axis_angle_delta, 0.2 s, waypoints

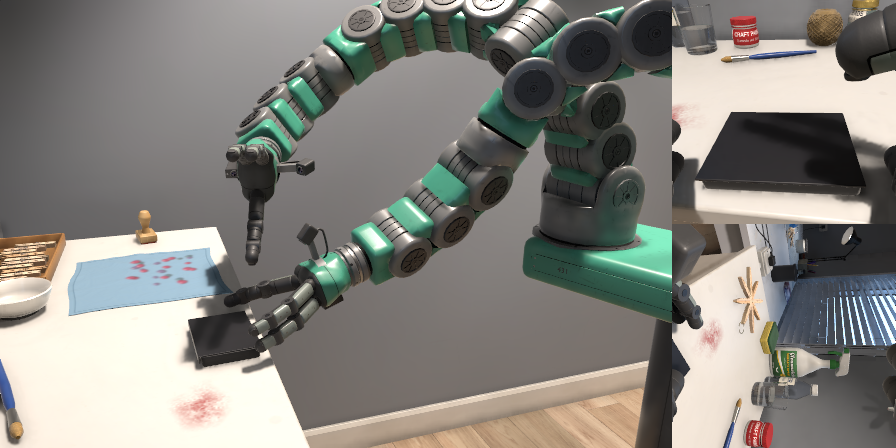R 674 -365 177, 63 74 -22, 15 17 97, 126, tips 0 -75 146, 12 74 147, -12 74 147. L 692 -350 32, 92 -25 -29, -29 -95 -9, 126, tips 0 75 145, 12 -74 147, -12 -74 147. Camera 1057 266 369, -62 -73 -28, -76 65 -1

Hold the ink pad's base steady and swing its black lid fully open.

right position: 0.9 2.3 -1.0; rotation: -0.76 0.51 -0.40 0.1; index: 0.0 0.0 0.0; middle: 0.0 0.0 0.0
left position: 0.5 -0.2 -1.0; rotation: 0.11 -0.05 0.99 0.2
